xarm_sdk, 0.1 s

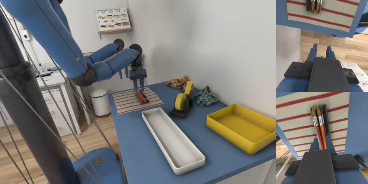R 436 58 59, 0 0 -100, 100 4 0, 27. L 381 270 81, 0 -16 -99, -100 -4 0, 33. Base. Camera 275 -688 397, 18 89 -42, 97 -24 -10
right.set_servo_cartesian([436.0, 58.2, 58.7, 179.9, 0.0, 92.1])
right.set_gripper_position(247)
left.set_servo_cartesian([381.4, 270.0, 81.4, 179.8, -9.2, -87.8])
left.set_gripper_position(301)
base.move(0.0, 0.0, 0.0)

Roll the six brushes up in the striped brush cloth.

right.set_servo_cartesian([446.1, 43.6, 59.6, 180.1, 0.1, 92.1])
right.set_gripper_position(272)
left.set_servo_cartesian([414.4, 241.7, 79.2, 180.0, -6.6, -87.8])
